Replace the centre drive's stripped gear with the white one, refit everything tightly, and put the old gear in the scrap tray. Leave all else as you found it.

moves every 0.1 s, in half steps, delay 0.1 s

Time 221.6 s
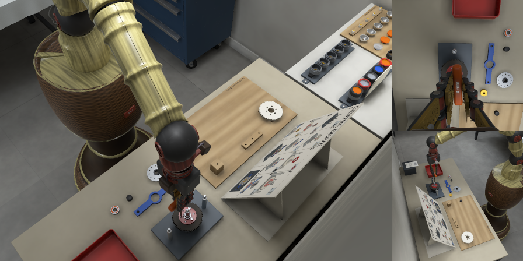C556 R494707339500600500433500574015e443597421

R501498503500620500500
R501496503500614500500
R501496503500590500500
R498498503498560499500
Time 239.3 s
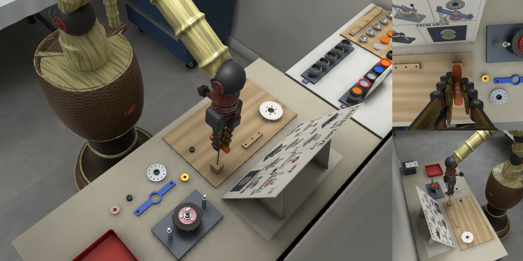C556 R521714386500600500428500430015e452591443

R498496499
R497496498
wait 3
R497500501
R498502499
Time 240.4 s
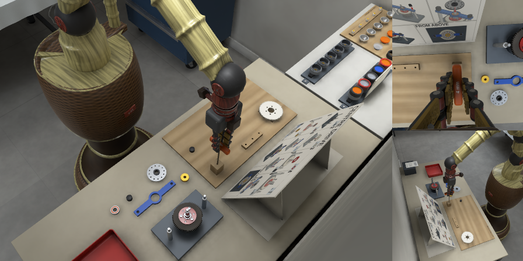C556 R521715386500600500428500430015e452591443

hold
hold
hold
R497508501
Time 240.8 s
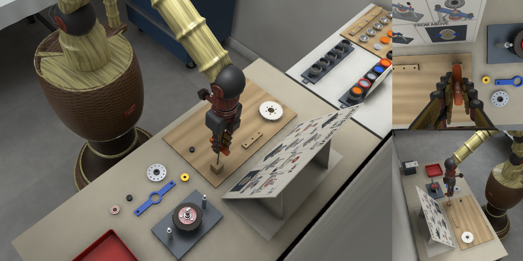C556 R521717386500600500428500430015e453592442

R497520501
R497532501
R497534501
R497530501
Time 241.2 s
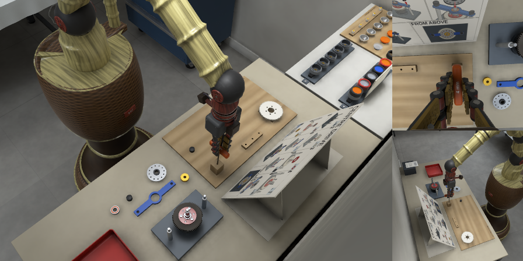C556 R522722386500600500428500430015e454593441

R497518501500500500519
R496506500
hold
hold
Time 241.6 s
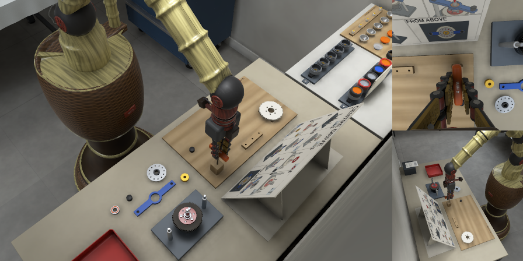C556 R521726386500600500428500430018e456595440

hold
hold
hold
hold
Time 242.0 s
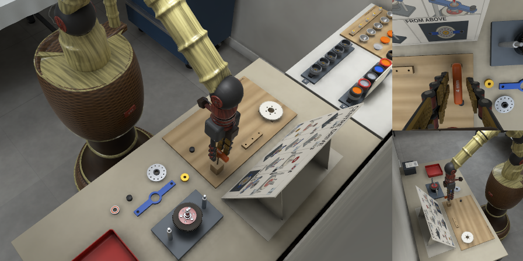C556 R521726386500600500428500430034e456595440

R497494501
R497480501
R498462499
R494438494500506500500
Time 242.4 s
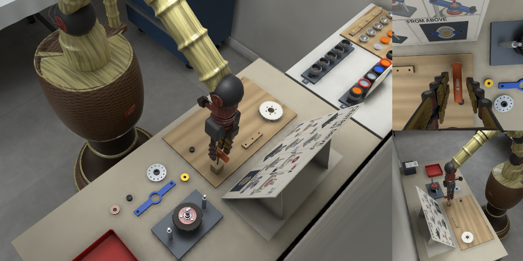C556 R521724386500600500428500430034e455595440

R488428481500518500531
R474448451500548500500
R459480421500576500500
R449504400500594500500
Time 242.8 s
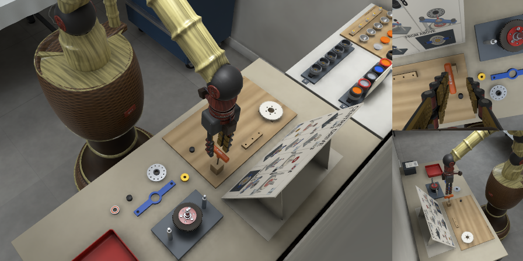C556 R518712379500600500415500448034e451591441

R447510395500598500500
R448510398498600499500
R449508400498598499500
R452508410498590499500
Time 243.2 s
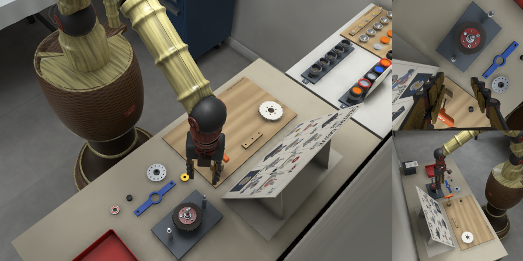C556 R508715358500600500401500515056e449595430

R456508419498580499500
R465508434497566501500
R475508449497550501500
R486512473499530502500
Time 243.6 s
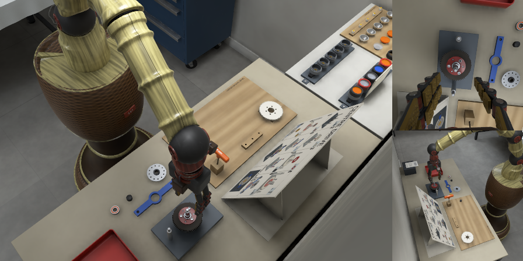C556 R500717342500600500423500563065e447601420

R492516490499514502500
R497510501
R498502503498500499500
hold
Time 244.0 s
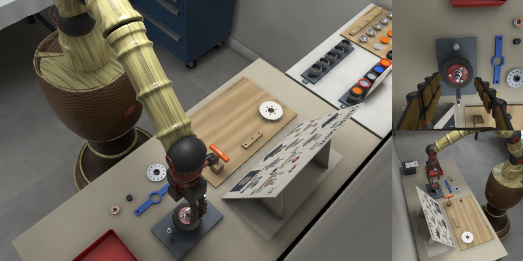C556 R498720339500600500429499571065e447603417

hold
hold
hold
R502496504
R504494505
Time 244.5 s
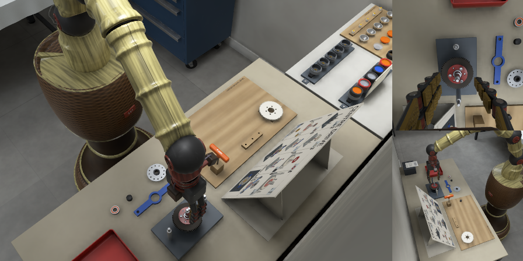C556 R498720339500600500429500571065e447603417

hold
R500496504
hold
hold
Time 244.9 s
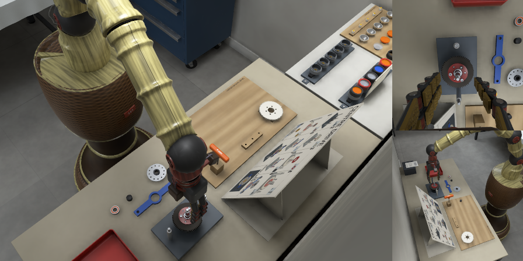C556 R499720340500600500429500571065e447603417

R499508502
R501522503
R500540504
R500548504
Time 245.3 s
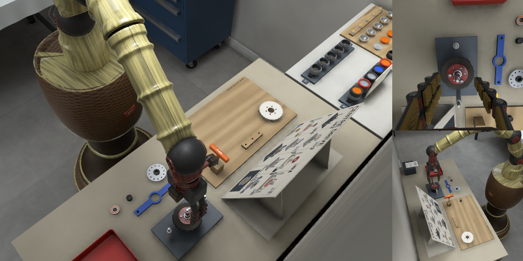C556 R499723340500600500429500571065e448604417

R498548503
R498540503
R498528503
R498520503
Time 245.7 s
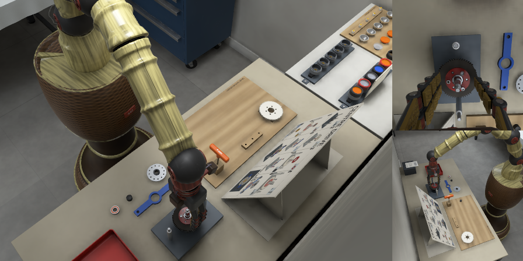C556 R499734340500600500429500571065e450609414

R499508502
hold
hold
R501494503500500500460
R500496504500500500460
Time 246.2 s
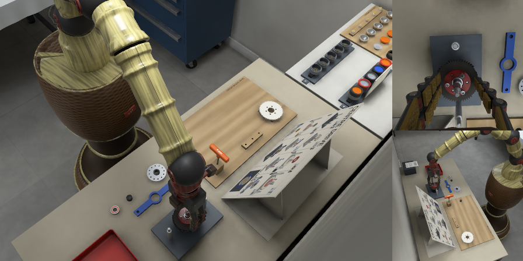C556 R499735340500600500429500571065e450610413

R501496503498500499460
hold
hold
R498496503500500500460
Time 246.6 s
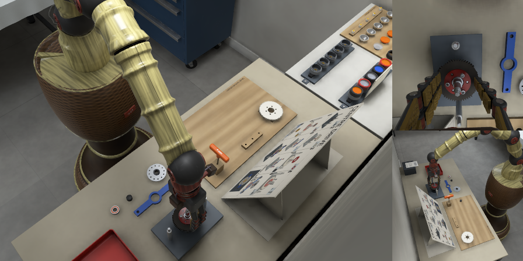C556 R499735340500600500429501571063e450610414

R498496503500500500460
R498496503500500500490
R499496502500500500490
R499496502500500500490
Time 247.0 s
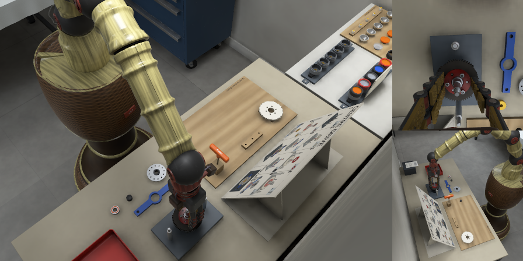C556 R499735340500600500429500571050e450610414

hold
R500488504
R500480504
R499480502
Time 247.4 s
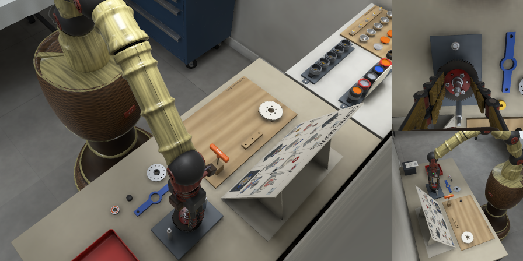C556 R499735340500600500429500571050e450609414

hold
hold
hold
hold
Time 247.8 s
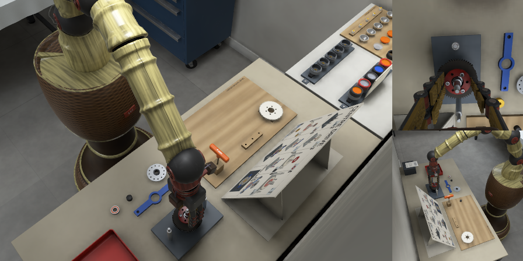C556 R499733340500600500429500571050e449609414

R500494504
hold
hold
hold
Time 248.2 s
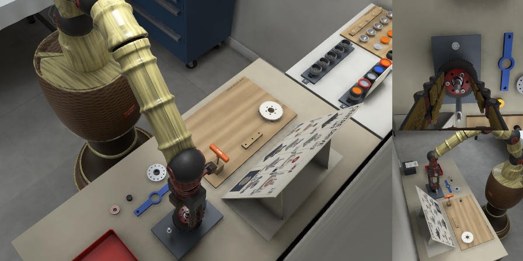C556 R499733340500600500429500571050e449608414

R499482502
R499462502
R499434502
R501418506
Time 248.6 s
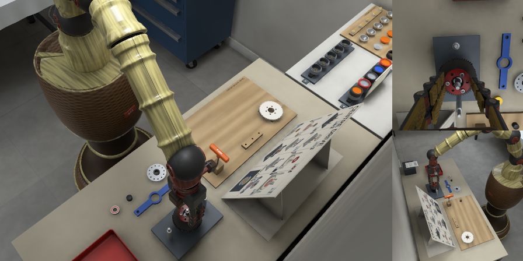C556 R499728340500600500429500571050e449607415

R508410517
R519416530
R536432555
R551448578
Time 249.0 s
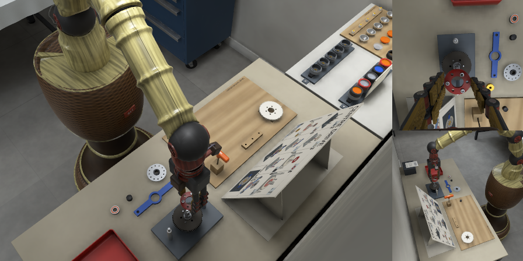C556 R502710345501600499429501571050e446598423

R559456590
R559456590
R559456590
R558458589
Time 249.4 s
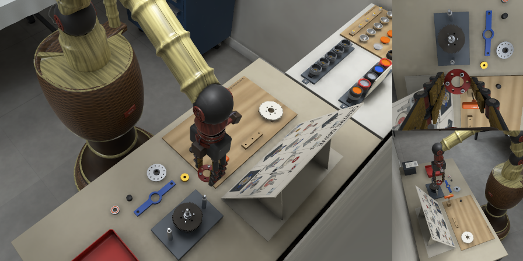C556 R513703361500600499429501571050e448593432

R559464590
R561470592
R560480593502502501500
R560486593
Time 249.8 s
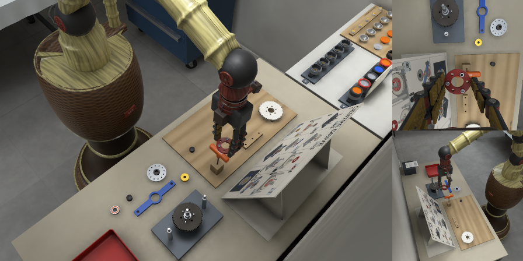C556 R526697379500600499429500571050e451589441

R560496593
R560504593501500498500
R560514593
R559522590
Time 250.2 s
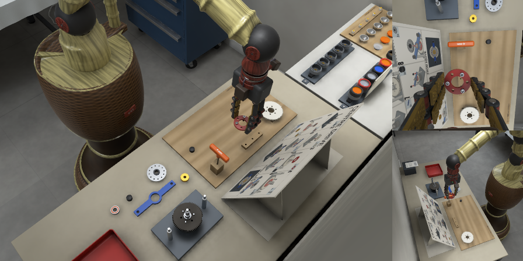C556 R539697398499600499430500571050e456589449

R557532587
R555540586
R554546585
R553548582
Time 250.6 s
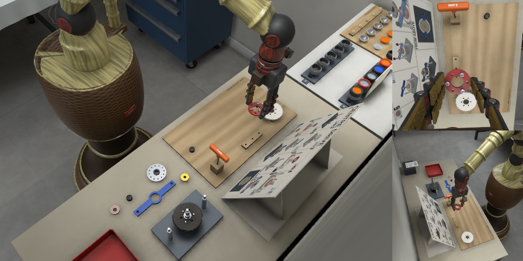C556 R552704416499600499430500571050e464592455

R551550581
R551550581
R547554576501502498500
R543558568
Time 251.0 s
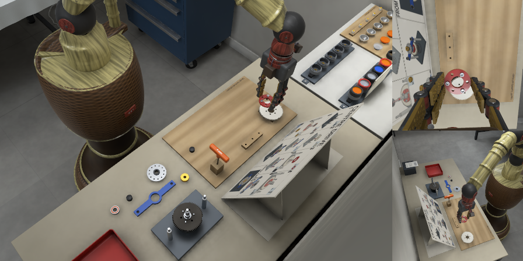C556 R565717435499600499430500572050e476600462

R530562551
R521562534
R510560518
R504554509
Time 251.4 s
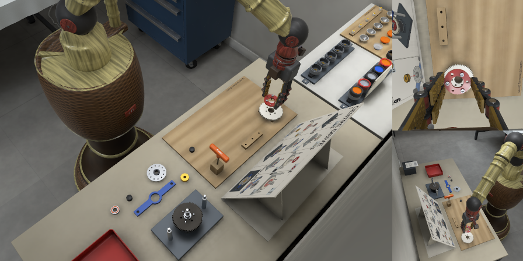C556 R570729443499600500431499572050e482605464

R498542503
R497526501
R496510500
hold
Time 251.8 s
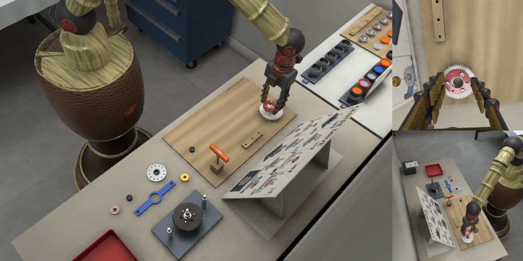C556 R571737444499600500431500572050e485610464

hold
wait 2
R497496498
R495496497
R495496497
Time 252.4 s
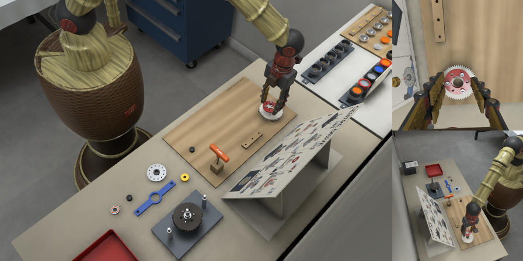C556 R570737443499600500431500572050e485610464

hold
hold
R503502507
R509508515
R514512520
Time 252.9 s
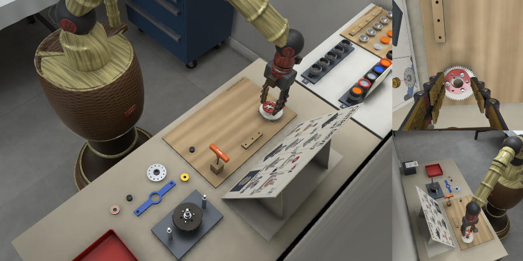C556 R571738444499600500431500572050e486611464

R513514517499498497500
R505516510
R500516504
R498514499
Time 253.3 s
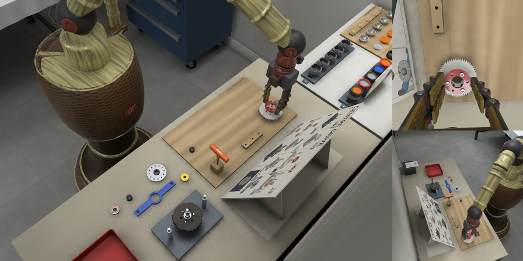C556 R573742447500600499430500571050e488614465

R498514499
R497514501
R497512501
R497506501
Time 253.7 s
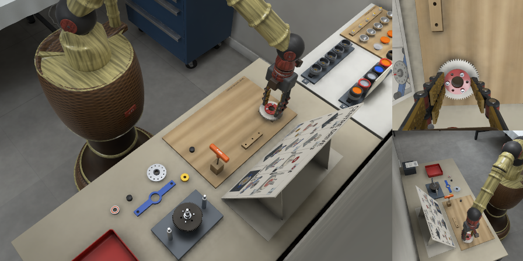C556 R574745447500600500430500571050e490616465

hold
hold
R496496500500500500513
hold
hold
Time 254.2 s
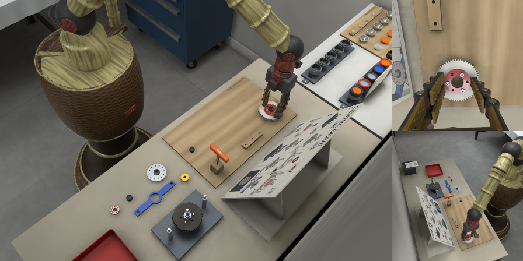C556 R574746447500600500430500571050e490616465

hold
hold
hold
R498488499
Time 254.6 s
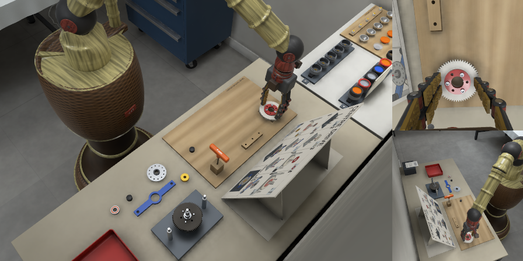C556 R573746447500600500430500571063e490616465

R498472499
R497448498
R493426496
R490412489
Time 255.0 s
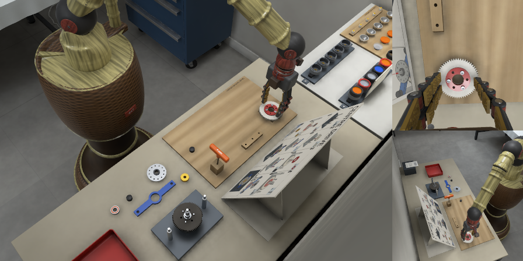C556 R574742447500600500430500571063e488613465

R484408481
R476414466
R465424450
R454440434502500501538
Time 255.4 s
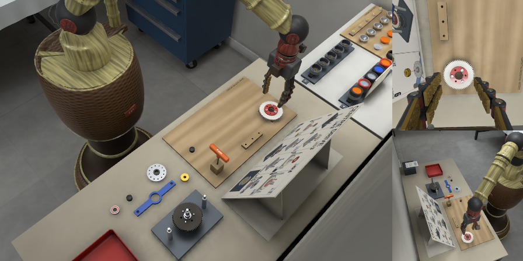C556 R571724443501600499430501571063e481604464

R444454419
R435472411
R433486407499500502500
R433494407
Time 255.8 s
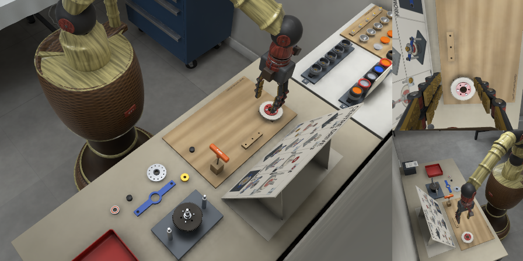C556 R560715428501600500430500571063e472597458

R434496405
R433498407
R433496407
R434494405
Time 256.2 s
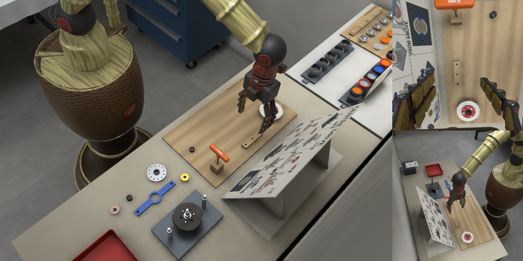C556 R545715406500600500430500571095e463595449

R432496404
R432498404
R433498407
R433496407
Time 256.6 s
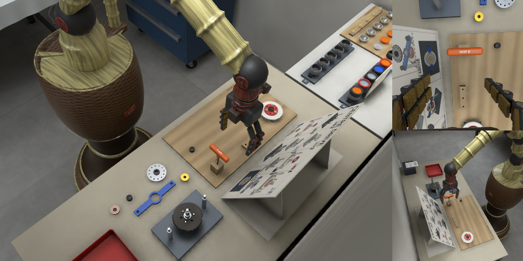C556 R532715387501600500430500571101e458595441

R433496407
R432496404
R434498405
R434498405
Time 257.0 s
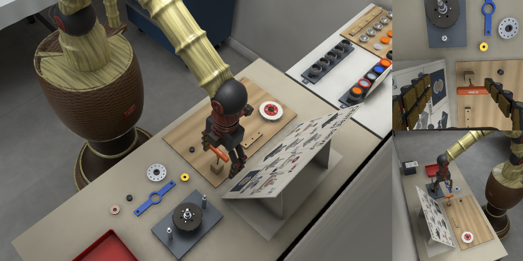C556 R518715368501600500430500571101e452596432

R432498409499498502500
R435498411
R439496416
R450506429
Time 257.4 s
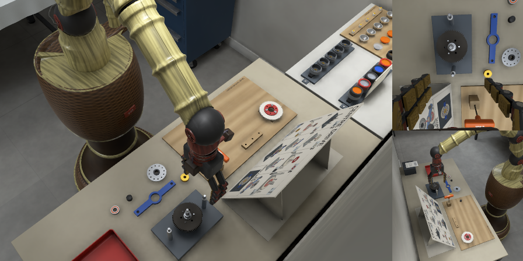C556 R505715349500600501429500570101e448599422

R462522451
R479532473
R492530490
R499516502
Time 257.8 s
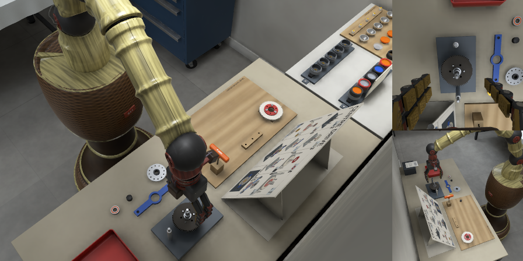C556 R498719340500600501429500571101e447603417

R500506504
hold
hold
hold
